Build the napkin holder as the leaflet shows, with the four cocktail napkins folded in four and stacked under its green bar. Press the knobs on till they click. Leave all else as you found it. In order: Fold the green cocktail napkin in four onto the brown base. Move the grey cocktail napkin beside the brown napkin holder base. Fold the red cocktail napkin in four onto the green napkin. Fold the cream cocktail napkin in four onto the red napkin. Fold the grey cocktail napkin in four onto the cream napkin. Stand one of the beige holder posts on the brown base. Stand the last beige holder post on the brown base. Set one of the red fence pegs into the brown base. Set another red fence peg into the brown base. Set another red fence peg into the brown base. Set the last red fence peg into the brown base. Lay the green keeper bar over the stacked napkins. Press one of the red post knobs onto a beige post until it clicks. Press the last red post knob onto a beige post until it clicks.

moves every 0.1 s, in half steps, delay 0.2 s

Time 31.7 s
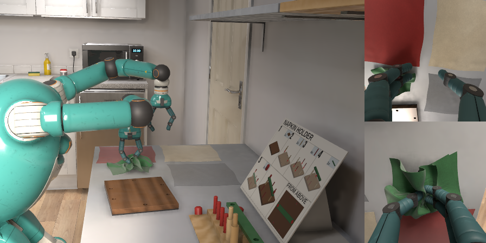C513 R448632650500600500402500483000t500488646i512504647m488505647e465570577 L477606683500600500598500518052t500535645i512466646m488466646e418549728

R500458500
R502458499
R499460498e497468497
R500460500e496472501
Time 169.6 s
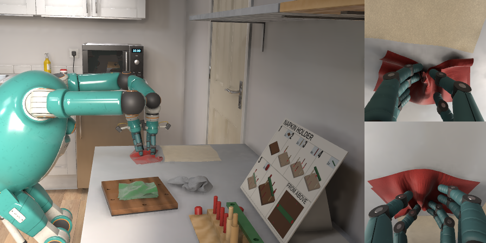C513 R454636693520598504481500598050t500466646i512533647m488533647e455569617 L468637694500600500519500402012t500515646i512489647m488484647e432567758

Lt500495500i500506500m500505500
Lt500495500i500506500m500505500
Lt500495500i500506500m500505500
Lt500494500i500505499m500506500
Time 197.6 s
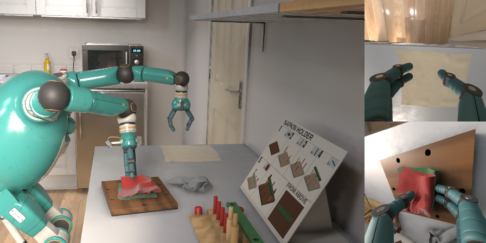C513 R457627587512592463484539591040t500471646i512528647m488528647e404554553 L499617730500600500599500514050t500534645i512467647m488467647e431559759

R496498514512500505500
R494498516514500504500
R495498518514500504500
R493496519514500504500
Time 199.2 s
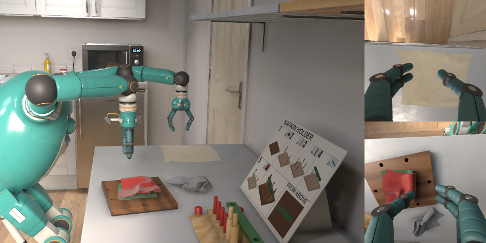C513 R453609599500600500482500598040t500471646i512528647m488528647e396550552 L499617730500600500599500514050t500534645i512467647m488467647e431559759

R501502498
R510512485
R521524467
R527530457
R528530454
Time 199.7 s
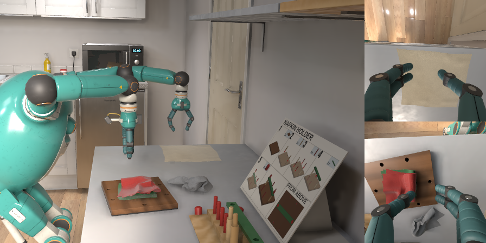C513 R454610598500600500482500598040t500471646i512528647m488528647e395550552 L499617730500600500599500514050t500534645i512467647m488467647e431559759

R528530454500500500500
R529530456
R520532469
R508532485
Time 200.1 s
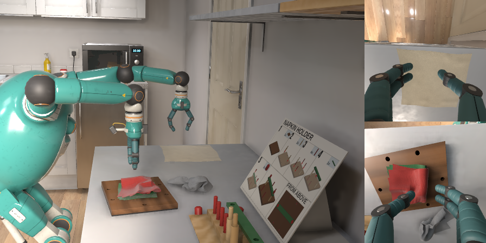C513 R460617588500600500482500598040t500471646i512528647m488528647e395550551 L499617730500600500599500514050t500534645i512467647m488467647e431559759

R502530493
R501530496
R501526498
R500522500
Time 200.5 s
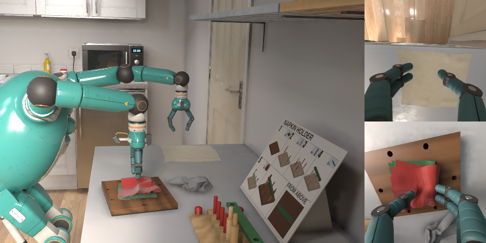C513 R463624584500600500482500598040t500471646i512528647m488528647e397551552 L499617730500600500599500514050t500534645i512467647m488467647e431559759

R500520500
R498518501
R500518500
R500518500
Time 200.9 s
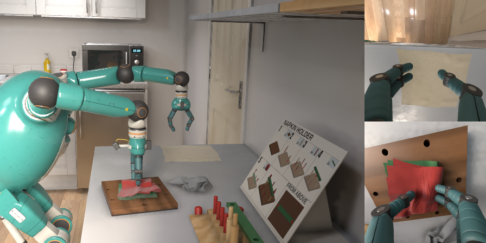C513 R463629583500600500482500598040t500471646i512528647m488528647e398552552 L499617730500600500599500514050t500534645i512467647m488467647e431559759

R500512500
hold
R500502500
hold
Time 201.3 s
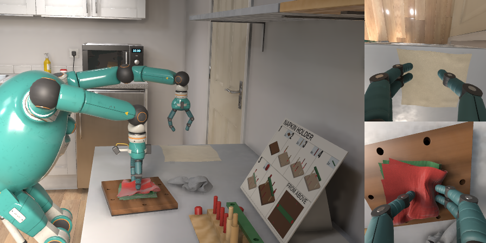C513 R463632584500600500482500598040t500471646i512528647m488528647e398552552 L499617730500600500599500514050t500534645i512467647m488467647e431559759

hold
R499486498
R499472496
R500466494
R499466490502500501500
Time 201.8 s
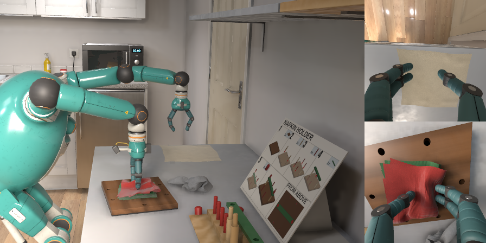C513 R463629583500600500482500598040t500471646i512528647m488528647e398552552 L499617730500600500599500514050t500534645i512467647m488467647e431559759

R493476471514500504500e477498494
R489488449525500507500
R485492436530500510500
R486496438528500510500
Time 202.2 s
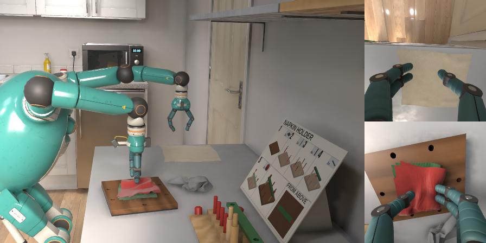C513 R462624577497600510482490598040t500471646i512528647m488528647e393551551 L499617730500600500599500514050t500534645i512467647m488467647e431559759

R491508461518500505500
R496520487
R499526496
R499526498
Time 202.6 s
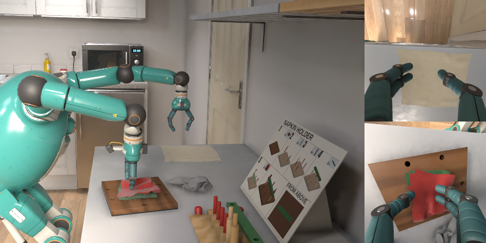C513 R459625569493597524483476595040t500471646i512528647m488528647e391550550 L499617730500600500599500514050t500534645i512467647m488467647e431559759

R499520498
R500512500
R501508502
R500508500
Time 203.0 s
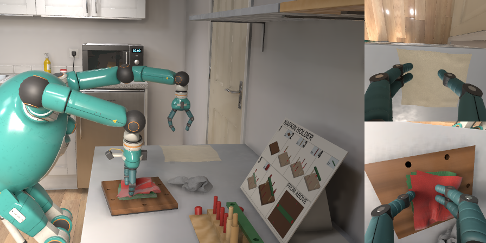C513 R459630568493597523483476596040t500471646i512528647m488528647e392551550 L499617730500600500599500514050t500534645i512467647m488467647e431559759

R500506500
R502502499501500502500
hold
hold
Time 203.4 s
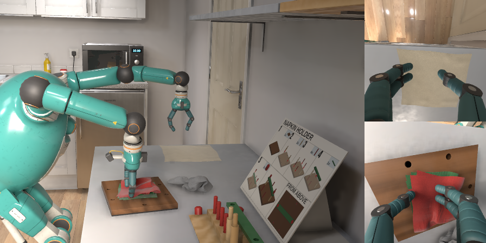C513 R459631569493597523483476596040t500471646i512528647m488528647e392551550 L499617730500600500599500514050t500534645i512467647m488467647e431559759

R500500500
R500502500
hold
R500502500
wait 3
R498502501
R496502499
R491500498
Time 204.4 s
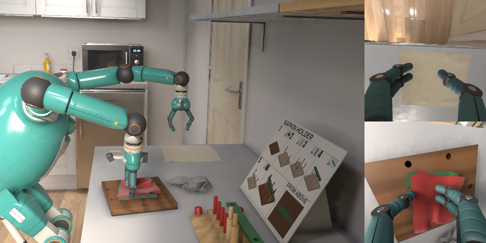C513 R460631569493597523483476596040t500471645i512528647m488528647e393551550 L499617730500600500599500514050t500534645i512467647m488467647e431559759

R489500499
R490500501
R492500500
R491500498
